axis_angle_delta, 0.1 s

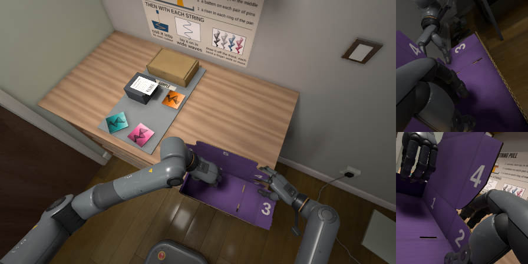R 613 -216 894, 7 60 -80, 55 64 53, 54, tips 19 16 123, 27 86 125, 6 86 124, -16 86 121. L 543 -23 940, -1 1 -100, -13 99 1, 29, tips 16 -24 124, 26 -70 125, 6 -70 125, -15 -70 121. Base. Camera 403 -69 1636, 41 19 -89, 36 -93 -3

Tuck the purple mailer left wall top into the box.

right position: -0.1 0.0 -0.5; rotation: -0.19 0.95 0.25 0.2; gripper: 6.4; thumb: -0.2 -1.0 0.0; index: 0.0 0.1 0.0; middle: 0.0 0.2 0.0; ring: 0.0 0.3 0.0
left position: 0.4 -1.0 -1.2; rotation: -0.68 0.29 0.68 1.4; gripper: 3.5; thumb: 0.0 0.2 0.0; index: 0.0 -0.2 0.0; middle: 0.0 -0.2 0.0; ring: 0.0 -0.2 0.0
